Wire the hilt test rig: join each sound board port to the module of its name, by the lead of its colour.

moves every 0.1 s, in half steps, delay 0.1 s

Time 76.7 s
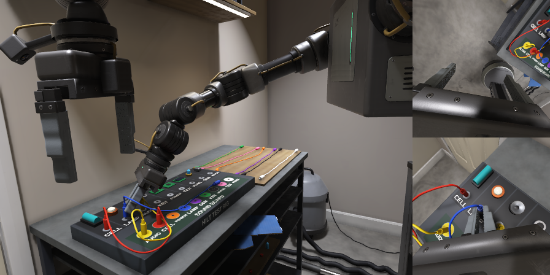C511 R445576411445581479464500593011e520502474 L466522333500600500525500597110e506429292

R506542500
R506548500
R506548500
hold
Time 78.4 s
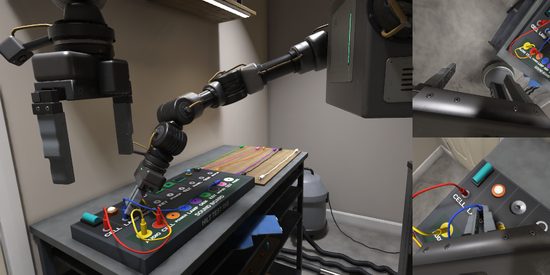C511 R445577411447582480464500593011e520502473 L466523333500600500525500597110e506429292

hold
hold
R504494505
R511486506
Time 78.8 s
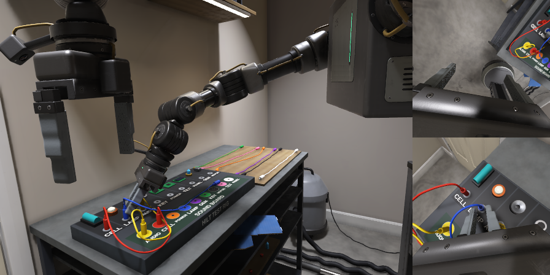C511 R446576411446582479464500593022e520501474 L466522333500600500525500597110e506429292

R522470513
R534458518
R545450527503496495500
R554448538508490485500
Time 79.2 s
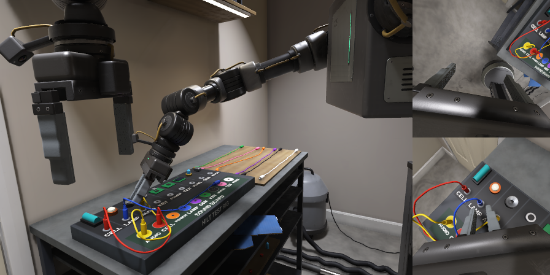C511 R452569415447582479463500593022e520498482 L466522333500600500525500597110e506429292

R558450548512482474500
R560458557517476464500e490436522
R559466562520472459500e487430506
R561474564524472458500e486424493
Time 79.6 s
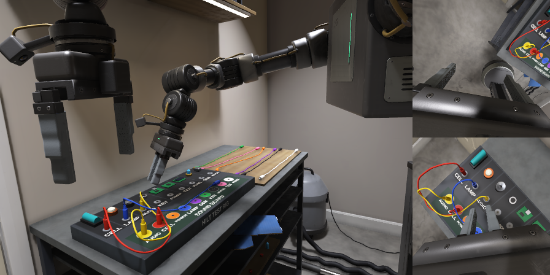C511 R463560426469593482450500586022e518486488 L466522333500600500525500597110e506429292

R562482568527472458540e487422482
R559488571530470461540e488420474
R556492573531470463540e488426465
R555500576532472464534e492440457
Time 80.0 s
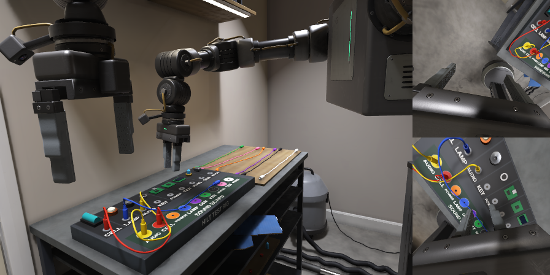C511 R475557440496600498433499575051e516472484 L466523333500600500525500597110e506429292

R551500575534472466500e493446446
R553506576536472466500e493458434
R552510572538472470500e495470427
R550512570539470472500e497480426
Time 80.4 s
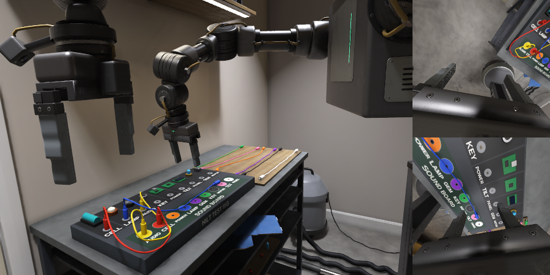C511 R486558455517596523420500560071e515463473 L466522333500600500525500597110e506429292

R548520567540470473500e499500422
R541526560542472475500
R530530543538474480500
R518532524532478485500
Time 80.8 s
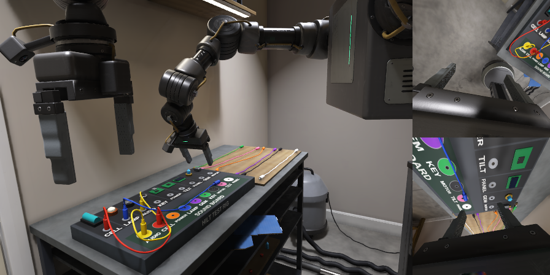C511 R494563466525582551410500544071e515467458 L466522333500600500525500597110e506429292

R509526511523484490500
hold
hold
hold
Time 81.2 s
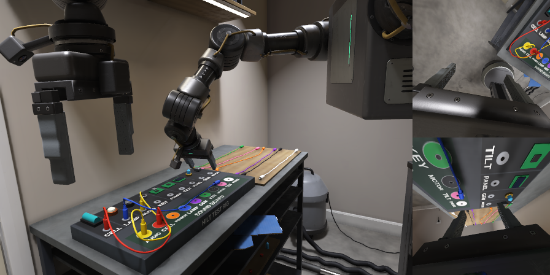C511 R495566468525575561407500537071e516473450 L466522333500600500525500597110e506429292

hold
R529512485498514501460
R556526473496530501460
R559550473496538501460
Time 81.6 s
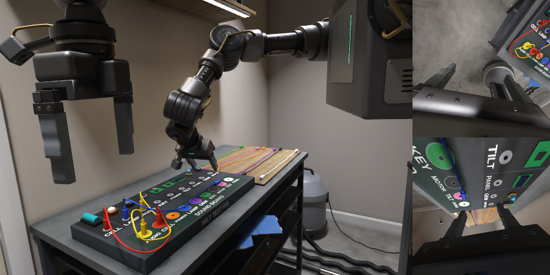C511 R500569465529576558411500546053e516475452 L466523333500600500525500597110e506429292

R539564484496536501472
R520556493498524501500
R506534498498510501500
R502516499
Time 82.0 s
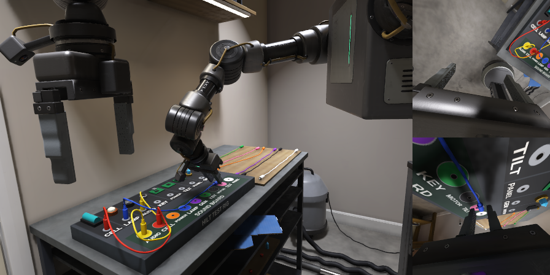C511 R505579463538577550420500560025e516484453 L466523333500600500525500597110e506429292

R500508500
hold
hold
hold
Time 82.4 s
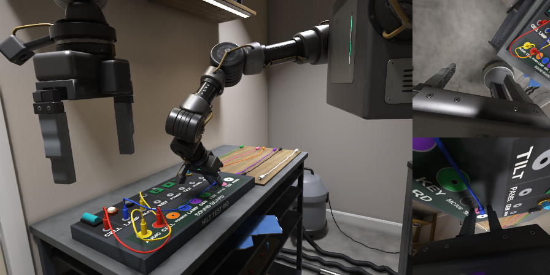C511 R505580463538578550420500560025e516485453 L466522333500600500525500597110e506429292

R500502500500500500475
hold
hold
hold
hold
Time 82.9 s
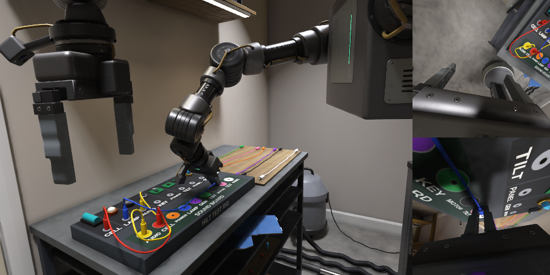C511 R505580463538578550420500560011e516485453 L466522333500600500525500597110e506430292

hold
R500490500
R500478500498500501500
R497460497491502508500e488444542
R494450490479504516500e488414574
R486444478467508523500e493400602
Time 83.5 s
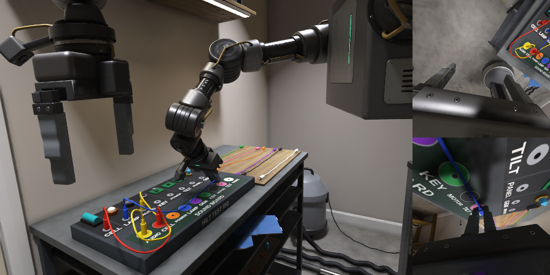C511 R505574462536581547421499561011e515475461 L466522333500600500525500597110e506429292

R482446468460510530500e504416618
R475452456456510535500e513434619
R470460447456510538500
R467470441458512537500
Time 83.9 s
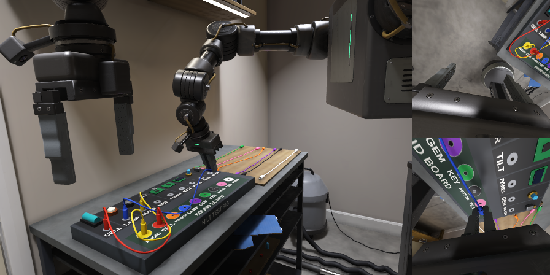C511 R501564455519596522424500565011e517461483 L466522333500600500525500597110e506429292

R465480438458512537500
R463488436459510538500
R462492435460510540500
R462496435460510540500
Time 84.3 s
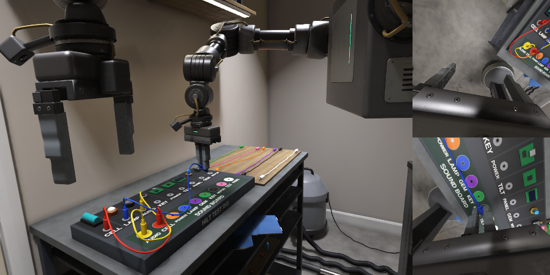C511 R494560443493600494430500571011e520462497 L466523333500600500525500597110e506429292

R461502433460510540500e515548548
R461512433462510541500e514564541
R462522438463510543500e517584535
R470536447464510544500e527612540
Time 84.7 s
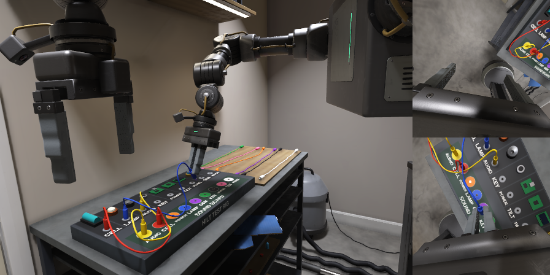C511 R486561429465589470435500576011e523474505 L466522333500600500525500597110e506429292

R477544462466510543500e539626545
R487546479470510539500e548624543
R495540494478508530500
R498526501487504519500
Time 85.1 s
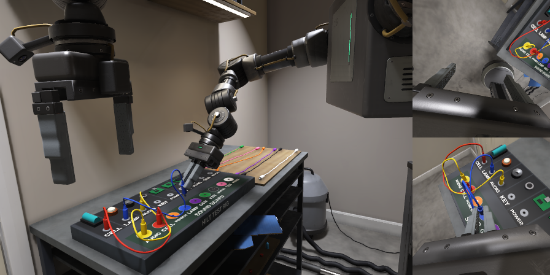C511 R481569422441568456440501580011e531496513 L466522333500600500525500597110e506429292

R500516500
hold
R502504499
hold
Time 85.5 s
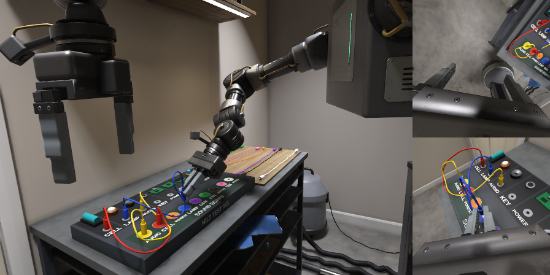C511 R481571422437563454441500581011e533500514 L466523333500600500525500597110e506429292

hold
hold
R501508502
R503516500
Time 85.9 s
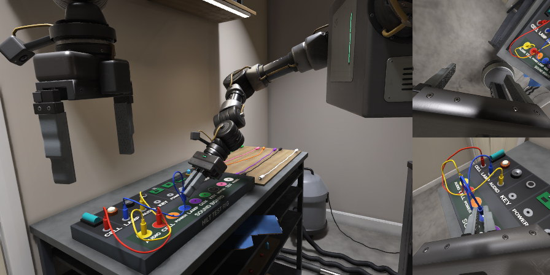C511 R481572422437563454441500581011e533500514 L466522333500600500525500597110e506429292

R503520500
R501514502
R501514502
R500516500
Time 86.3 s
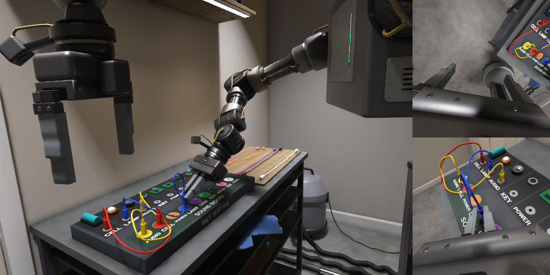C511 R482575423437563454441500581011e534503514 L466522333500600500525500597110e506429292

R500520500
R501524502
R503530500
R504536502
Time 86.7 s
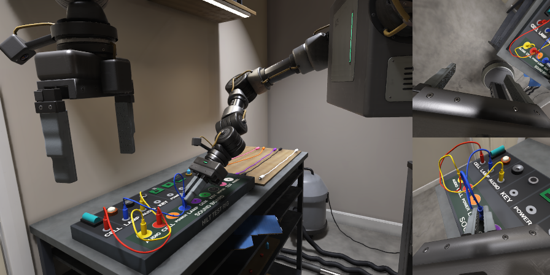C511 R482576422436561453441500581011e535505514 L466522333500600500525500597110e506429292

R504542502
R504548502e497512487
R504548502
hold
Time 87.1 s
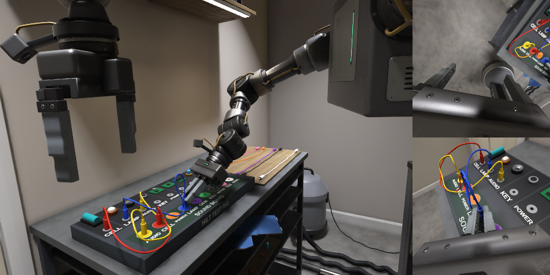C511 R482577423434559453442500581011e536507513 L467522333500600500525500597110e506429292

hold
R503522500
R500506500
R500498500
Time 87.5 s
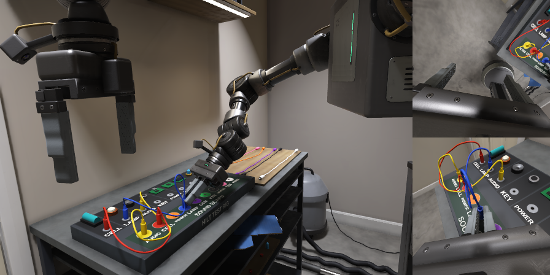C511 R481577422436561454441500581011e535506513 L466523333500600500525500597110e506429292

R502494499
hold
hold
hold
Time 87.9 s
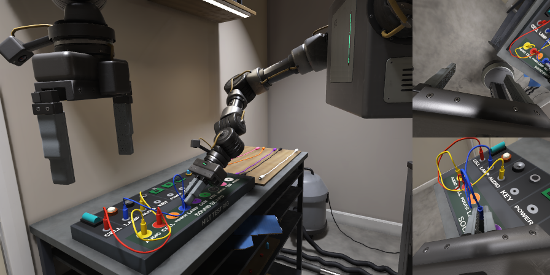C511 R481577422437563454441500581011e534504513 L466522333500600500525500597110e506429292

hold
R503492500500500500511
hold
hold
hold
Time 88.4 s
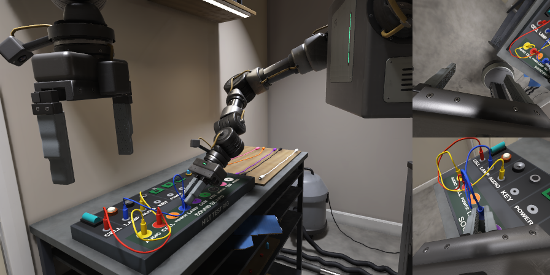C511 R481576422437563454441500581022e534504513 L466522333500600500525500597110e506429292

hold
R505496506
R513488512
R525476523
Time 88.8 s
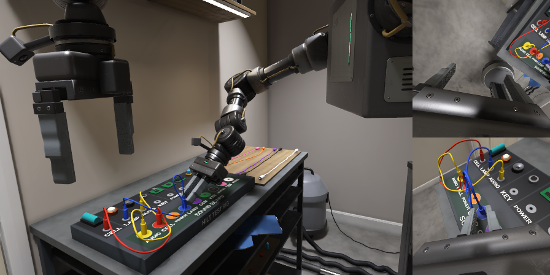C511 R483575423437563454441500581022e535503515 L466523333500600500525500597110e506429292

R532470531501498502500e517478538
R535468544509486508500e522468547
R535470552517472514500e527458556
R531472558525458523500e534454561
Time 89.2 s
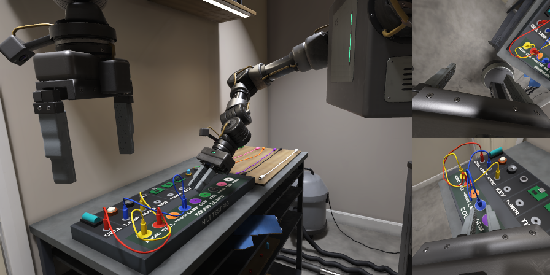C511 R489569431439563453434492575022e539497524 L466522333500600500525500597110e506429292

R530474562532448531500e538448562
R527476564534442534500e551464562
R524480567536440535500e561472564
R519486568534442536500
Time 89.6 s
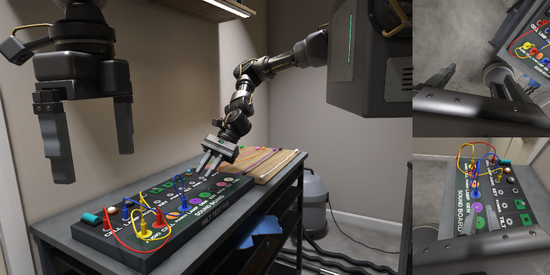C511 R495564444444562445417462541022e549489537 L466522333500600500525500597110e506429292

R518488569533442538500e559478550
R513490570531442539500e561484545
R512492569530442540500e551478538
R511494570530442540500e543472531
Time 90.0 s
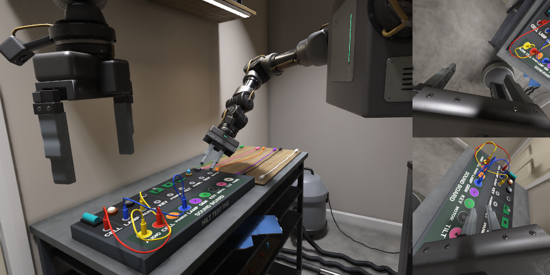C511 R498562458452561437423436497022e560485546 L466522333500600500525500597110e506429292

R511496570528442542500e546484529
R508498570527442543500e541492523
R509500569525442544500e531486518
R508502567524442546500e525488513
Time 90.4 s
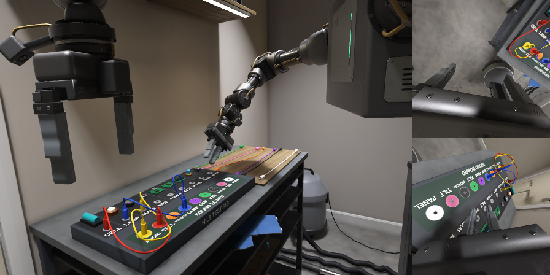C511 R500561472460560431455422458022e568481551 L466522333500600500525500597110e506429292

R507502566522442547500e523492512
R507504566521444548500
R507506566519444547540
R509506566518444548540e508496503
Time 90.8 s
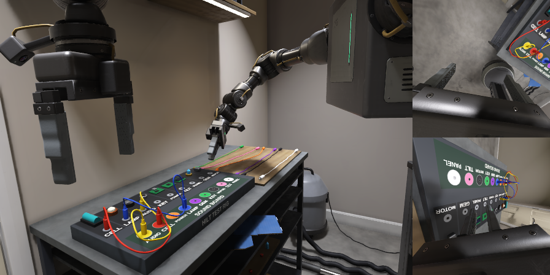C511 R501562486469559426502422437022e572479553 L466522333500600500525500597110e506429292

R509506566518442548540e503498500
R511508565516444549540e500504500
R509508566513442552532e490502495
R511512565512444550500e483502493
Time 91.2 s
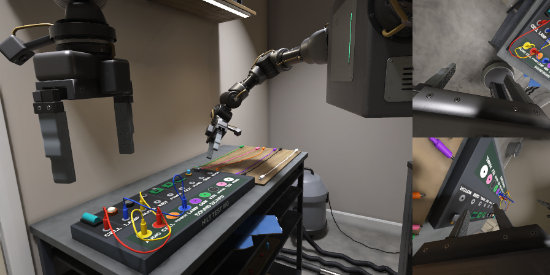C511 R504564499479559422552439440067e572480553 L466522333500600500525500597110e506429292

R512512566509444550500e478504490
R514518565508444552500e474506485
R514522565506442553500e466510479
R513526558506442553500
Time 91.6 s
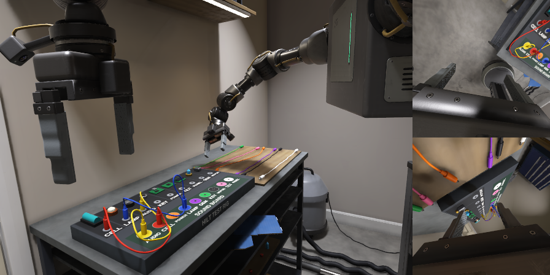C511 R506567512490558419588467465070e566481550 L466522333500600500525500597110e506429292

R511528546504446550500
R511530531503454543500
R507526518500464534500
R504516507500478521500
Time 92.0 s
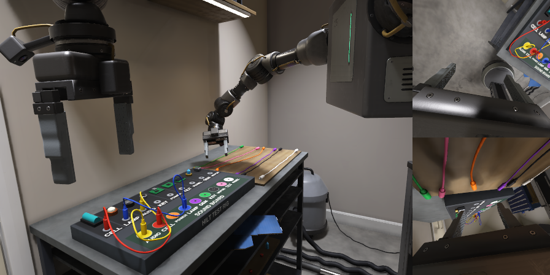C511 R508572519499557418600496496070e559485545 L466522333500600500525500597110e506429292

hold
hold
hold
R495520497502510499460
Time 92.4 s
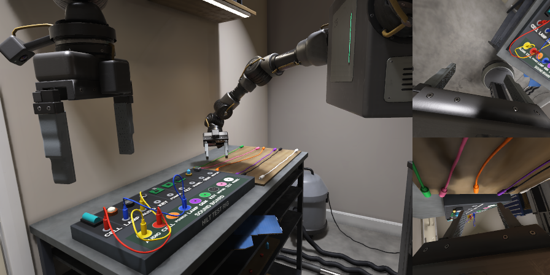C511 R508573520500557418600500500070e559486545 L466522333500600500525500597110e506429292

R492542497500518500460
R495556497500522500460
R497554500500520500460
R500540500500514500471
